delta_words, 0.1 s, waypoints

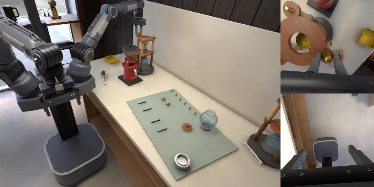R -292 463 511, 0 100 0, -80 0 -60, 110. L 4 453 1476, 2 100 -4, -89 3 45, 32. Base. Camera 781, 2 60 80, 100 -4 0

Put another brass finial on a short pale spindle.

R right 0 tipaway 0 L right 1 up 24 near 3 tipaway 0 B499500500
